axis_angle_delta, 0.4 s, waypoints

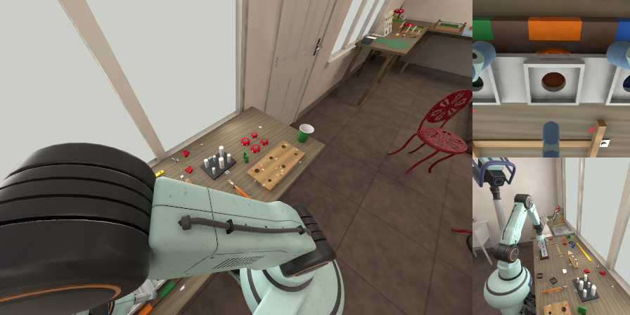R 225 407 65, 3 1 -100, 50 87 2, 102, tips 0 -59 147, 51 30 146, -52 30 147. Base. Camera 24 156 725, 44 -45 -78, -72 -70 0

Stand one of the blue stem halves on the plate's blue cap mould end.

position: 3.5 -0.8 4.0; rotation: -0.04 0.04 1.00 8.2; gripper: 7.1; thumb: 0.0 1.2 0.0; index: -1.7 -1.0 0.1; middle: 1.6 -0.9 0.0
base: 0.0 0.1 0.0
